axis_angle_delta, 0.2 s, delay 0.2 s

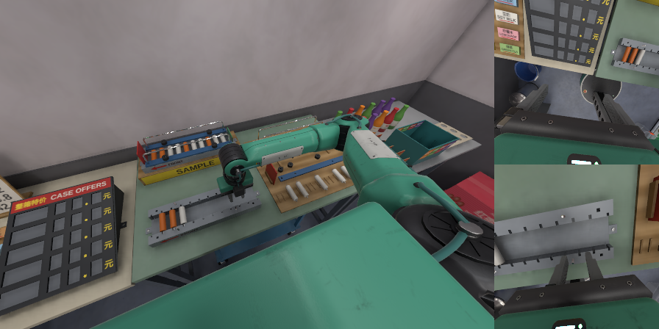R 422 -106 926, 0 0 -100, -1 -100 0, 34. L 352 414 1173, 0 0 -100, 0 -100 0, 110. Base. Head -22 50. Camera 126 -27 1476, 59 -24 -77, -37 -93 0

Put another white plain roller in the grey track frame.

right position: -1.5 -10.0 -0.6; rotation: -0.87 0.49 -0.09 0.2
left position: 0.0 -0.1 0.1; rotation: 0.87 -0.49 0.02 0.1
base: 0.0 0.0 0.0
head: 0.1 0.0
